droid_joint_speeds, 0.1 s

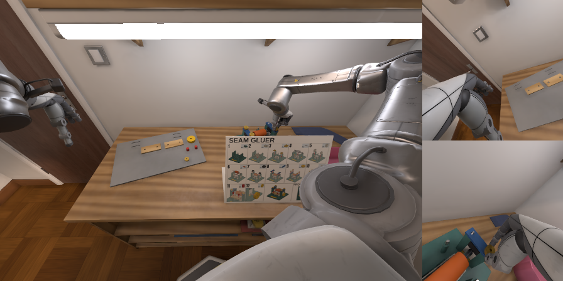R joints 65 99 -87 95 -117 71 -73, 478 -656 147, 0 0 -100, 10 -100 0, 8, tips 16 34 134, 17 68 135, 7 48 69, -11 46 61. L joints 75 57 -53 123 61 -95 77, 634 150 361, 0 0 -100, -100 0 0, 104, tips 9 10 133, 25 -112 135, 6 -113 135, -11 -113 131. Torso joints 747. Base. Head -30 44. Camera 126 -43 649, 62 -36 -70, -50 -86 0

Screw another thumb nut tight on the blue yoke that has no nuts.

[0.15, -0.20, -0.11, -0.28, 0.25, 0.50, 0.58, 1.00, 0.000, 0.000, 0.000, 0.000, 0.000, 0.000, 0.000, 0.000, 0.000, 0.000, 0.000, 0.000, 0.00, 0.00, 0.00, 0.01, 0.00, 0.00, 0.00, 0.00, 0.000, 0.000, 0.000, 0.000, 0.000, 0.000, 0.000, 0.000, 0.000, 0.000, 0.000, 0.000, 0.000, 0.000, 0.000, 0.00, 0.00, 0.00]
